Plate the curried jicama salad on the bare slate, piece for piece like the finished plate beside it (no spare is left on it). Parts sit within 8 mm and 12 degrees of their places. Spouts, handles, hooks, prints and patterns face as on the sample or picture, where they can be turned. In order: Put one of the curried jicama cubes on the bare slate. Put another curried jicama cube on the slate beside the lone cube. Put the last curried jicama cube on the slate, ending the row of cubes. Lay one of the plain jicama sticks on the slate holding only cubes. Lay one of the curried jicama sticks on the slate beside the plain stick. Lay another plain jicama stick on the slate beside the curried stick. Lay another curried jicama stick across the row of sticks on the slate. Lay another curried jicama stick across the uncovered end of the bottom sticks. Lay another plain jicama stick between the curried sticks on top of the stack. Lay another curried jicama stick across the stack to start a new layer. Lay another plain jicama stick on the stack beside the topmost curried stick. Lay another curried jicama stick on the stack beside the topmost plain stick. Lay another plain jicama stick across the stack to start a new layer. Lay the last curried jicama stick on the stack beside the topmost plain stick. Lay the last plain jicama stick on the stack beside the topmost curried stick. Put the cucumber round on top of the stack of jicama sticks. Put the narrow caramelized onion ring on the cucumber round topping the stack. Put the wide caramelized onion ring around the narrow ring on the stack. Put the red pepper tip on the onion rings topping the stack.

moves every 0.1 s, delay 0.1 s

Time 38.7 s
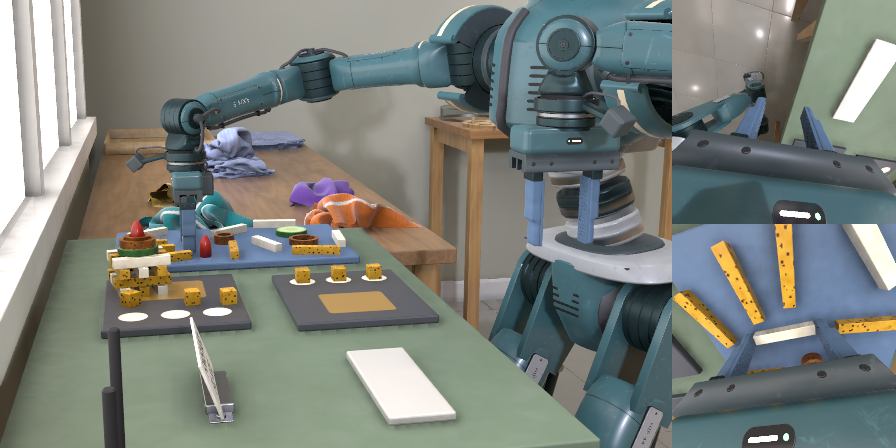C511 R435591641500600499479500598080e489522692 L562559507500600500402500479050e633509481

R500500500500500500497
hold
R500498500
R500487500
R500476499500500500497
R502471496
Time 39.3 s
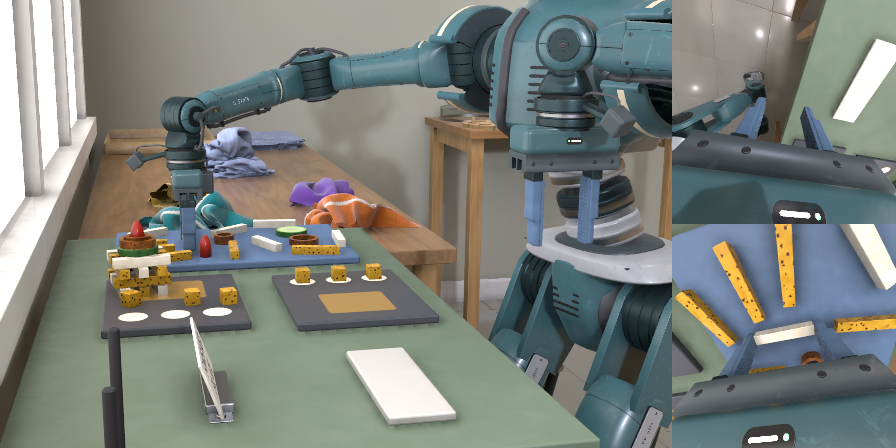C511 R435588641500600499479500598078e489520693 L562559507500600500402500479050e633509481

R507471491
R516478480e498488498
R526487468e496493493
R531494460e494498488
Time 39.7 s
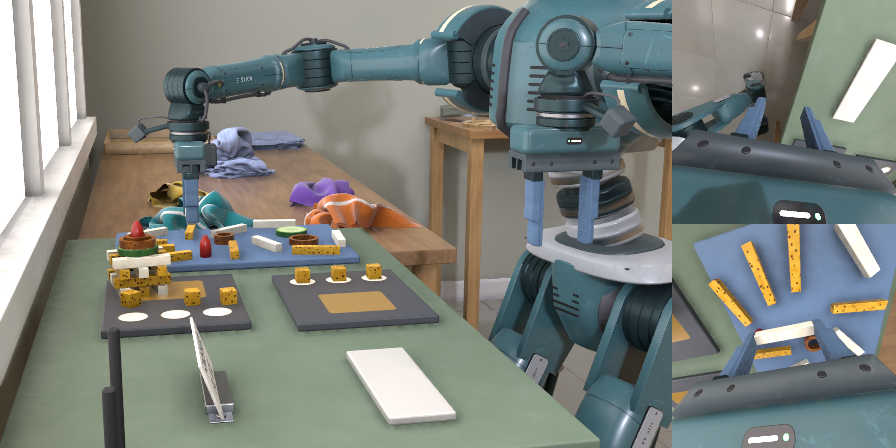C511 R440577635500600499479500598077e489516692 L562559507500600500402500479050e633509481

R532499458
R533502459
R533503460500500499500
R532503459
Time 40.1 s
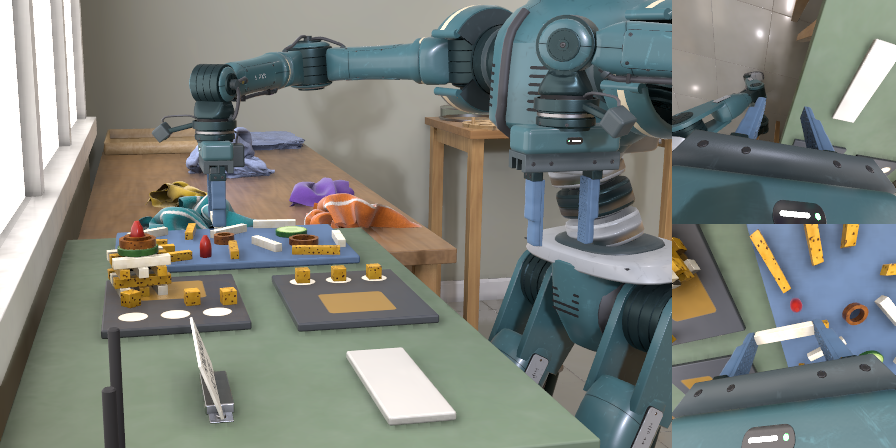C511 R454577617500600500479500598077e485517684 L562559507500600500402500479050e633509481

R532502459
R533502459
R532503459500501499500
R532503459
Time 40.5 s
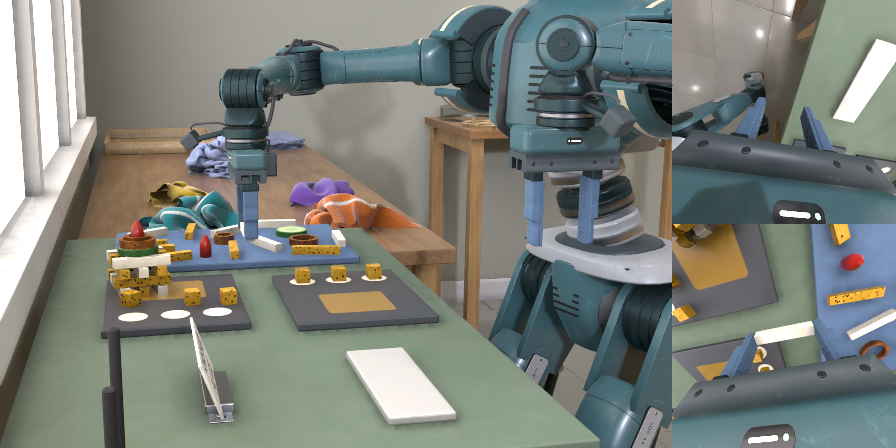C511 R468578599500600500479500598077e482518671 L562559507500600500402500479050e633509481

R532503459500500500500
R533502459e498501461
R532503459500500500500e500501458
R531504459e502501459
